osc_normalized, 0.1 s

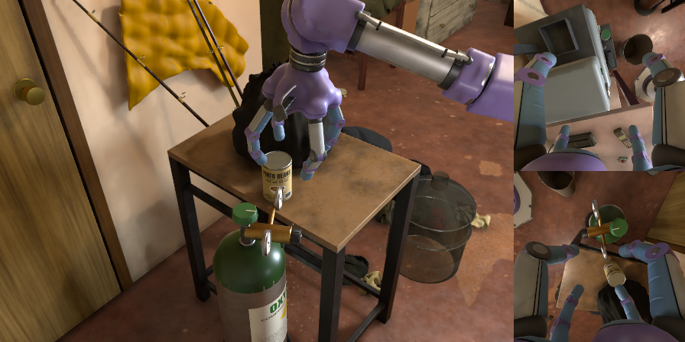R 686 -440 883, 13 1 -99, 55 -83 7, 104, tips 0 -62 179, 61 0 179, 0 61 179, -61 0 179. L 736 258 892, 0 0 -100, 0 -100 0, 195, tips 0 110 179, 110 0 179, 0 -110 179, -110 0 179. Camera 561 285 1410, 21 -76 -61, -97 -22 -5

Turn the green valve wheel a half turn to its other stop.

[0.063, 0.047, -0.040, 0.022, -0.002, -0.160, -0.07, 0.000, 0.000, 0.000, 0.000, 0.000, 0.000, 0.000, 0.000, 0.000, 0.000, 0.000, 0.000, 0.000, 0.000, 0.000, 0.000, 0.000, 0.000, -1.00, 0.000, 0.000, 0.000, 0.000, 0.000, 0.000, 0.000, 0.000, 0.000, 0.000, 0.000, 0.000]
